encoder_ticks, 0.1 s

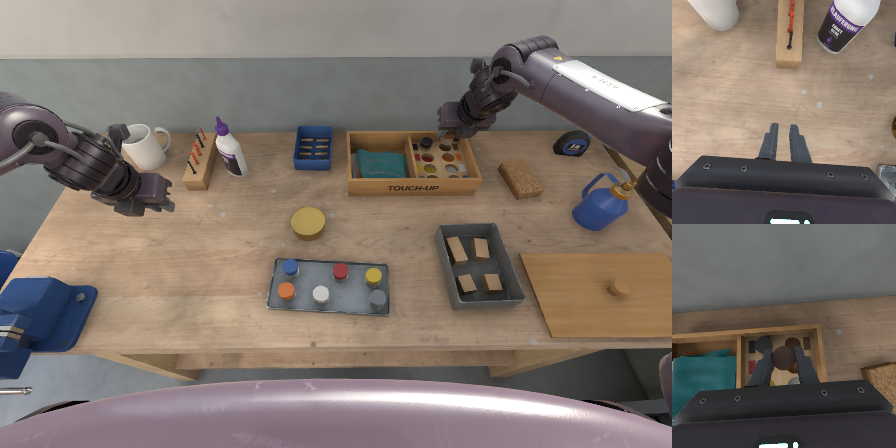R joints 86 34 -96 54 -53 -7 108, 745 -286 102, 50 1 -87, 2 -100 0, 31. L joints 77 75 -82 107 -69 -14 118, 509 361 105, 33 0 -94, -1 -100 0, 16. Torso joints 791. Base. Head 0 56. Camera 128 1 609, 55 0 -83, 0 -100 0
3032,2434,951,2661,1446,1966,3276,31,2927,2901,1115,3262,1259,1887,3392,16,791,0,0,2048,2048,2686

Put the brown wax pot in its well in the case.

3017,2359,896,2508,1495,2039,3252,26,2926,2902,1115,3263,1261,1887,3392,16,792,0,0,2048,2047,2686
